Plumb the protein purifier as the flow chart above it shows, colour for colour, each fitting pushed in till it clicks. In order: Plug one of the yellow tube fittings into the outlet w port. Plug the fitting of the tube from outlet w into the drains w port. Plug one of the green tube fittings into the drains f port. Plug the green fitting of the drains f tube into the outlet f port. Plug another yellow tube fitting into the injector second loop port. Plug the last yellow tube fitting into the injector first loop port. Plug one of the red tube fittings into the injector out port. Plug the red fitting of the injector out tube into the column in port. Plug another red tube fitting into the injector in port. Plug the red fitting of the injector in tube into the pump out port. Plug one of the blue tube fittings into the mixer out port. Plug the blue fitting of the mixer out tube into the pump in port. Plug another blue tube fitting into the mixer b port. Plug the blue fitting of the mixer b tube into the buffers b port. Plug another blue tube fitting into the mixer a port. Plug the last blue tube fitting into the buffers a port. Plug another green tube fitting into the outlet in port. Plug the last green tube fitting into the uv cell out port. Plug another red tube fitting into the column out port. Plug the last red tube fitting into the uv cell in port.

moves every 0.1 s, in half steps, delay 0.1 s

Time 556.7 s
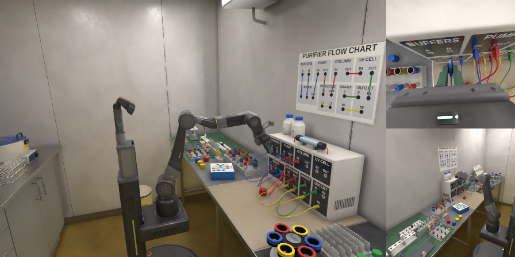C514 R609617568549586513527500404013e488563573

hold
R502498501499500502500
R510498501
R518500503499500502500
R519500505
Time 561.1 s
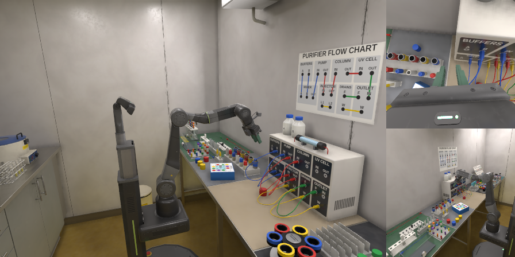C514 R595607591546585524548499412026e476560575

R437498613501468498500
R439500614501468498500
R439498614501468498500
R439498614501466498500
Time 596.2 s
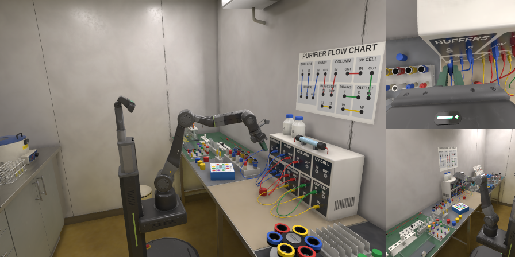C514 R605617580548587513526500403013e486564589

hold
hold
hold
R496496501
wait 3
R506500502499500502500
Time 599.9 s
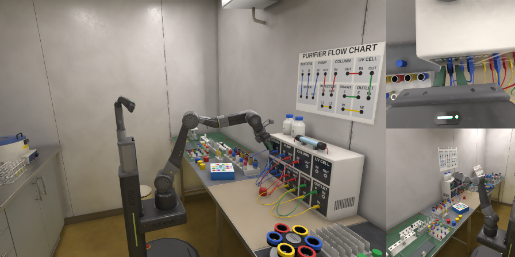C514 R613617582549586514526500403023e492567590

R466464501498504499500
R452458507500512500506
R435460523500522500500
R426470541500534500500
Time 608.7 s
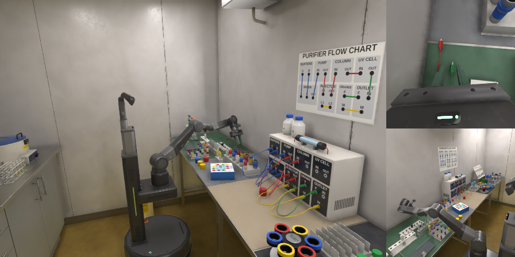C514 R596658732521587455410500457029e501606720

R496546493
R497544495
R499536498
R499522498
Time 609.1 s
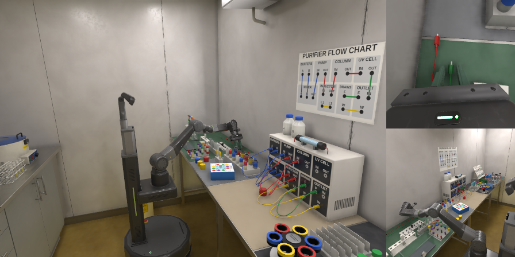C514 R596668731521587455409500458029e500606720

R499510498
hold
hold
R498498499500500500471
hold
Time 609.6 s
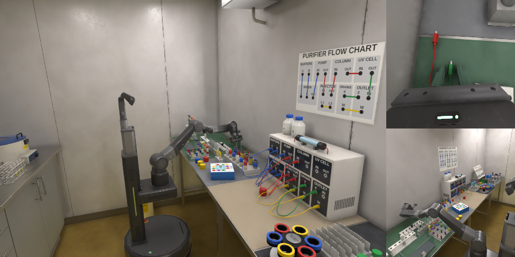C514 R596669731521587455409500458029e501606720

hold
R499500498
hold
hold
R499486498
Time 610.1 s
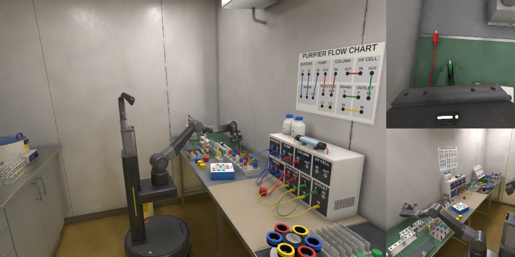C514 R596669731521586455409500458013e501606720

R499472498
R499448498
R499432498498496499500
R499418498496488499500
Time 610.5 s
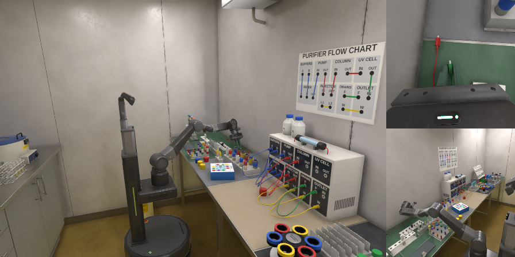C514 R596662731521586455409500458013e500605720

R498410499495478496500
R498404499493466494500
R496402501490454493500
R493400510487448488500
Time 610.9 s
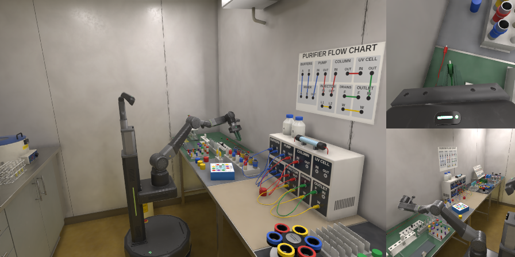C514 R596643731533584456420500440013e495598718

R492398521484448483500
R489394532481450478500
R488392542483452472500
R486390550484452468500
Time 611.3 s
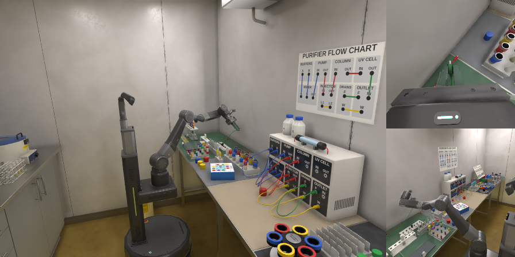C514 R594621737559572464448500415013e482584713

R485390552486452467500
R485390552489454466500
R485388552491454464500
R485388552496452463500
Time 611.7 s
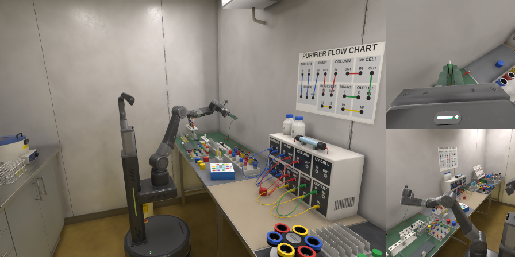C514 R591597748584551483480500402013e468573708

R486388550500452465500
R487388546502456465500
R488386542503462468500
R491382531506472471500
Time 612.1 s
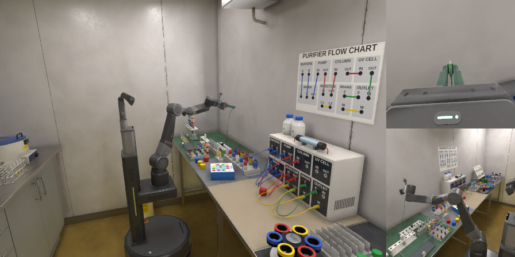C514 R589574759595528513514500401013e459567700

R493378519507480475500
R493376509505490481500
R492376500504496485500
R475390493
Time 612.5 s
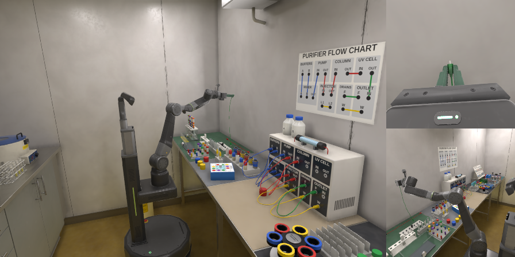C514 R587548763596511526526500403013e458566699

R454410485500500500500
R425434479497500510500
R404456473495500519500
R386470468492500527500
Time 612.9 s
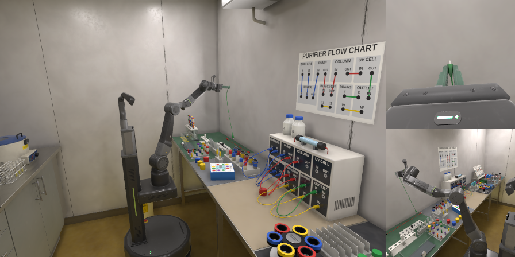C514 R576531760596514526526500404013e455565699

R378480468491500531500
R377484465491500531500
R382484463493502531500
R395486454494502527500
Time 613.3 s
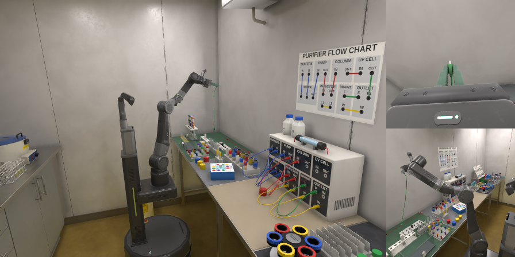C514 R550526753590535525526500404013e443560692

R413488440494500523500
R443492415495500517500
R470496398497500512500
R491498383498500506500
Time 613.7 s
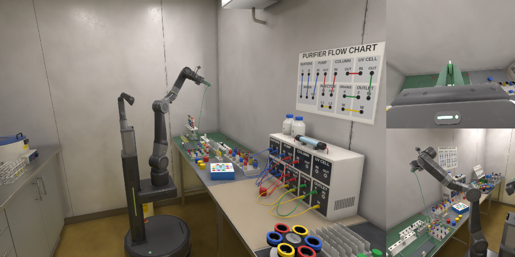C514 R534524738584549523526500404013e435558684

R500498375499500504500
R505498371
R507500371499502502500
R507500373499502502500
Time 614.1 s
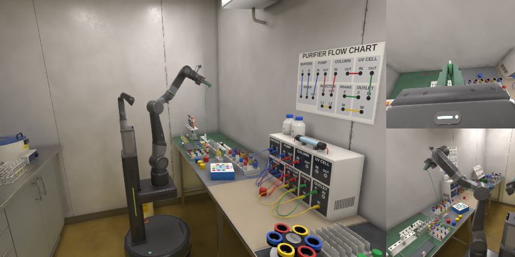C514 R535524712583551523527500404013e426557672

R505500373
R507498373499502502500
R507498373
R509500374
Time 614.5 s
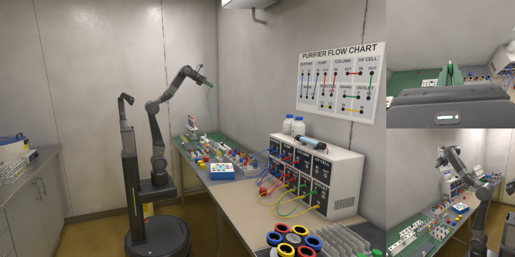C514 R536524685582552523527500404013e421557669

R507500373499502502500
R506500375499502504500
R506500381
R505500400498500501500
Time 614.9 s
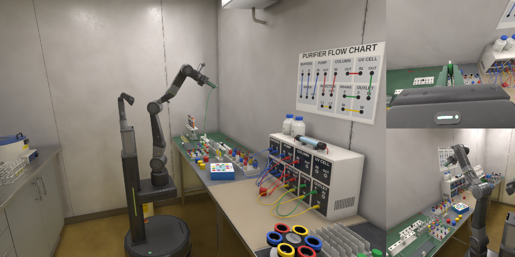C514 R538524658581554522526501403013e426557670

R503500422
R503500453
R500498477
hold
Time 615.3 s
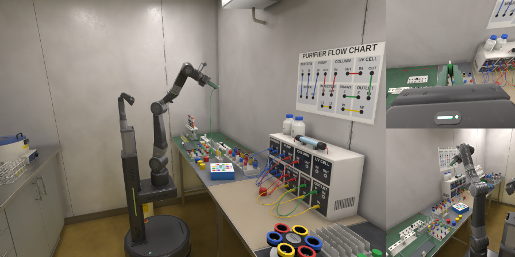C514 R539524643581554522526500404013e435557666

R498500499
hold
hold
hold
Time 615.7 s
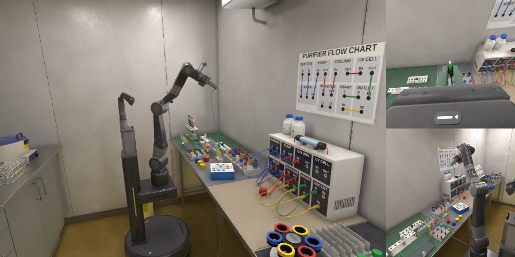C514 R539524642581554522526500404013e435557666

hold
R499500504
R501500504
hold
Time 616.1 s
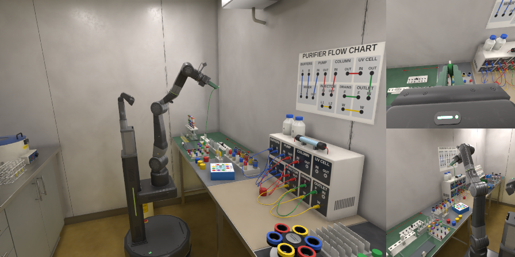C514 R539524643581554522526500403013e435557666

hold
hold
hold
hold
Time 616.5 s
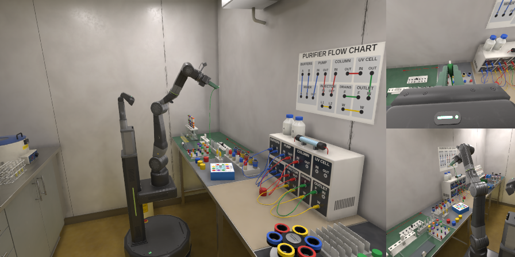C514 R539524643581554522526500403013e435557666

hold
hold
hold
hold
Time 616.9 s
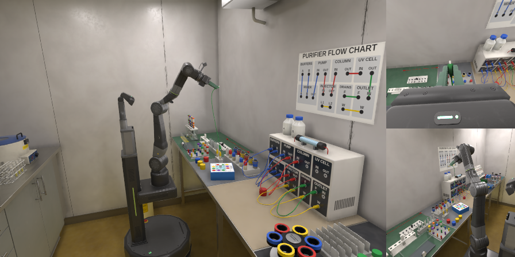C514 R539524643581554522526500403013e435557666

hold
B500498500
B500492500
B499484500
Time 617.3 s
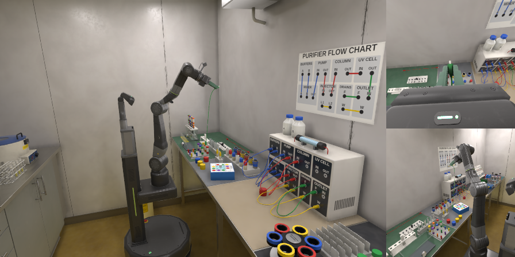C514 R540524642581554522526500403013e435557666

B499477500
R499500498 B499469500
B499462500
B499456500
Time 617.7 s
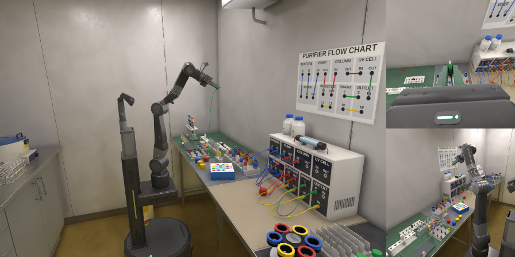C514 R542524632581554522526500403013e437557657

B498451500
B498445500
B498440500
B498436500
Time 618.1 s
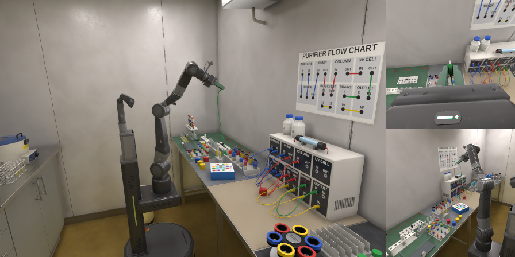C514 R548524611581554522526500403013e442557637

B498433500
B497430499
B497428499
B497427500
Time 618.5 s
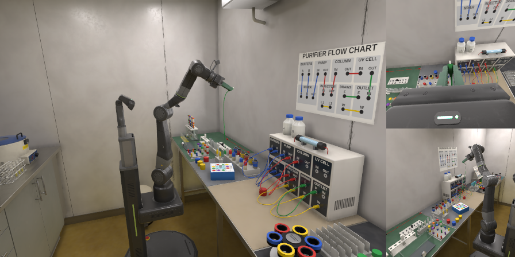C514 R556524578581554522526500403013e452557601

B498428500
B498429500
B498430500
B498433500
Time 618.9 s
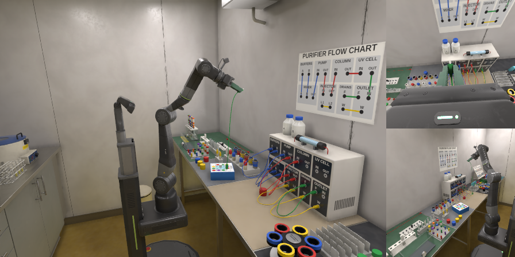C514 R564524548581554522526500403013e459557572

B498436500
B498440500
B498445500
B498450500
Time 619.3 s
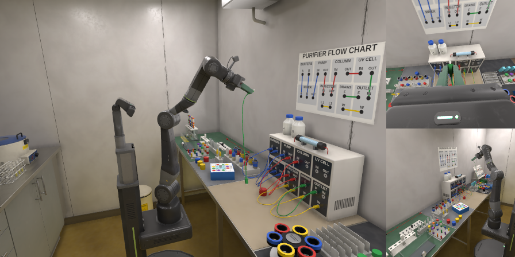C514 R570524525581554522526500403013e465557552

B498456500
B499463500
B499470500
B499477500
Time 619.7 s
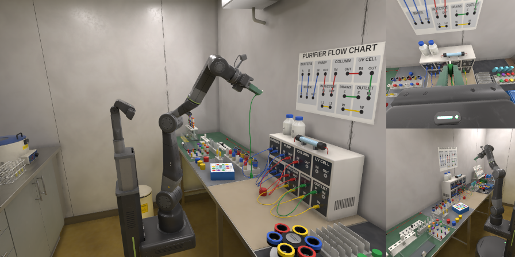C514 R574524507581554522526500403013e469557533

B499484500
B500492500
hold
hold
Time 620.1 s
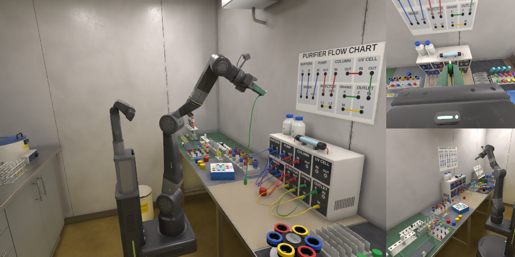C514 R576524502581554522526500403013e471557526

hold
hold
hold
hold
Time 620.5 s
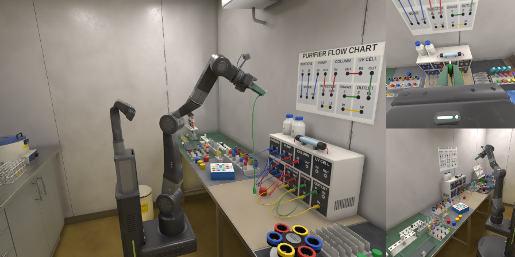C514 R576524502581554522526500403013e471557526

R499514504
R499532504
R499556504
R501578504
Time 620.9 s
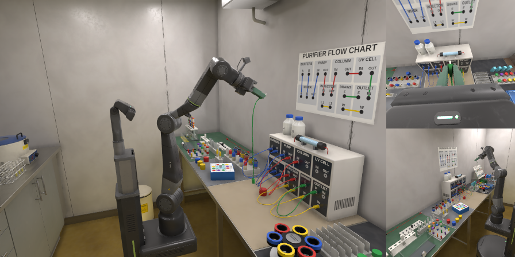C514 R576529503581554522526500403013e468557527

R503598505
R502606507
R503610505
R501610502
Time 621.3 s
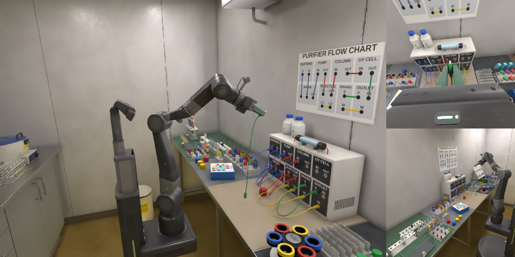C514 R576550504582554522526500403013e455557532

R504606495499500504500
R506598487
R511588470498500508500
R513580454497500512500
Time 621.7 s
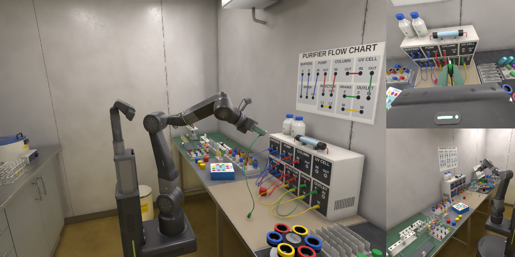C514 R578572502580555522526500404013e450557534

R517572440498500514500
R519568433496500513500
R517566430496500513500
R517564432496500513500
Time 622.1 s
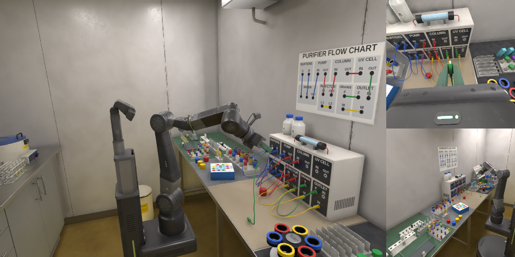C514 R582590486574564521527500404013e462557529

R520564435496502513500
R525566441496502513500
R538568454496500515500
R549570472496500515500
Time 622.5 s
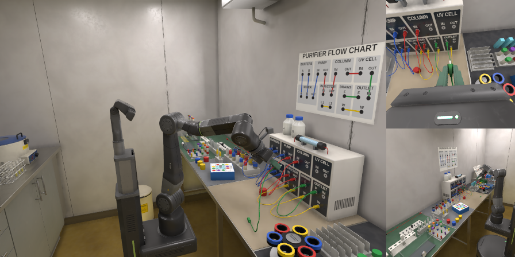C514 R587602475568571519526500403013e472557523

R568572496496500515500
R582574512496500515500
R590576521494500515500
R591576525494500515500
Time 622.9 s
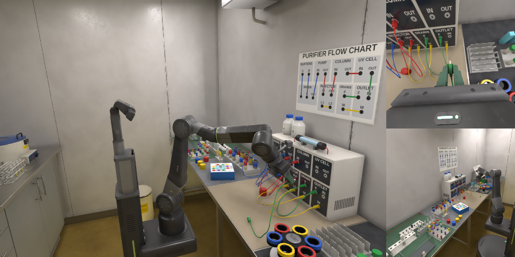C514 R605620475557580516527500404013e493562516

R588574527496500515500
R586574526496502513500
R577568522497502510500
R565556518498500506500
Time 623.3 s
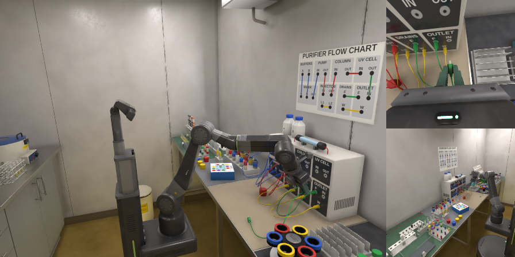C514 R622635479549586513526500403013e508569514

R548540513499500504500
R532526511
R514512508
R505504504
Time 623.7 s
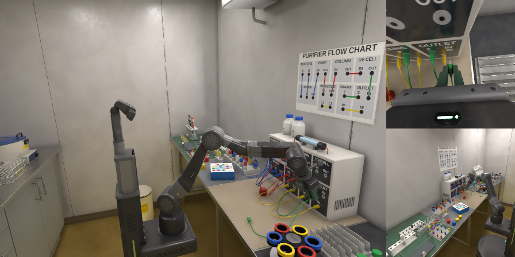C514 R632644482547587513526500403013e521576514

hold
hold
hold
hold
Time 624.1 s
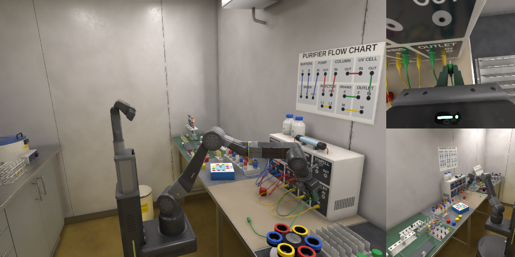C514 R632644482547587513526500403013e521576514

hold
R496496501
hold
hold
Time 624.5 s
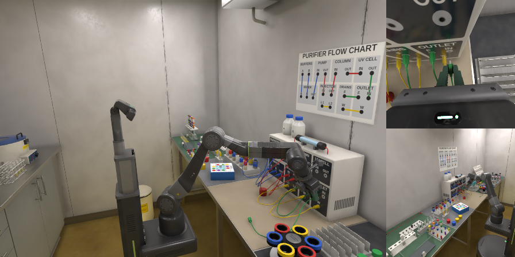C514 R632644482547587513526500403013e521576514

hold
hold
hold
hold
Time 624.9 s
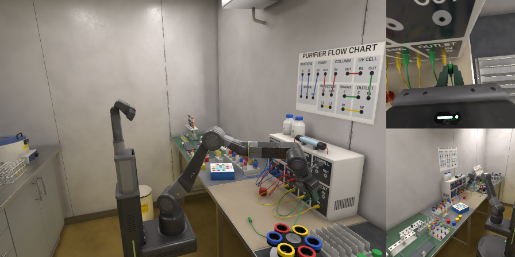C514 R632644482547587513526500403013e521576514

hold
hold
hold
hold
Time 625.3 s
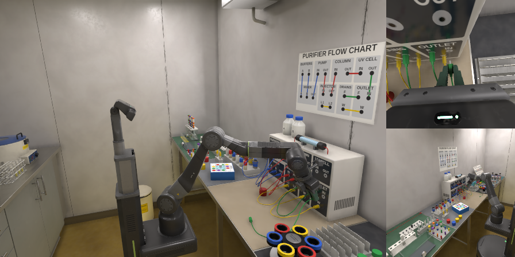C514 R632644482547587513526500403013e521576514

hold
hold
hold
hold
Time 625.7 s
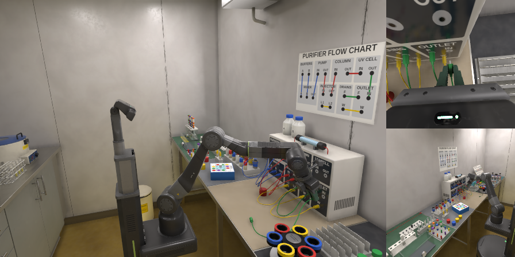C514 R632644482547587513526500403013e521576514

R507498504499498498500
R517498507
R521498508499500498500
R521500508
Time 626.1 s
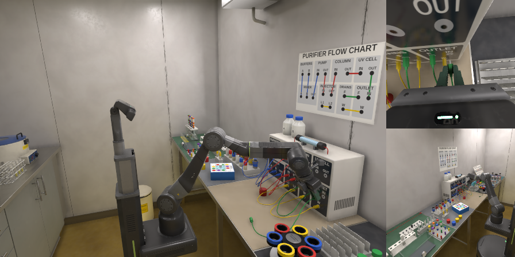C514 R634644483548587513527500404013e522577514

R519498507501500498500
R515498506
R513496504
R513498506501500498500
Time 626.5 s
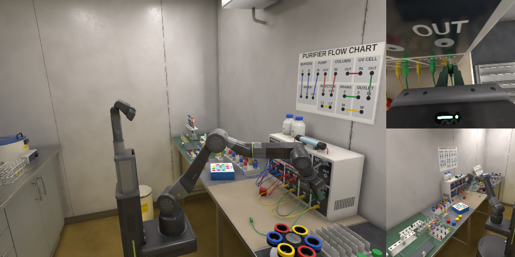C514 R638644484548587513526500404013e525579514

R515500506
R519500507
R523500508
R526500509500500492500
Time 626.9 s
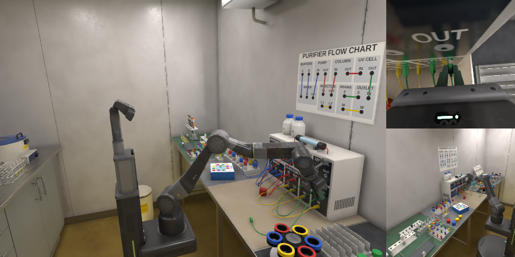C514 R639644484547587513527500404013e527581514

R530502511
R532502511
R532502511
hold
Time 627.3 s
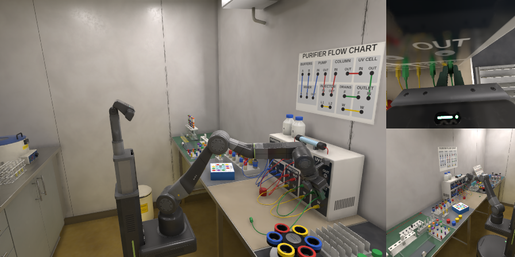C514 R640644484548587513527500404013e528581514

R526502509502500492500
hold
hold
R513502506
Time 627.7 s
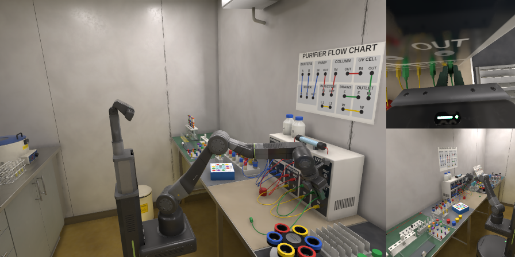C514 R640644484547587513527500404013e528582514

R501502502500500492510
R498500501
R499500504
hold
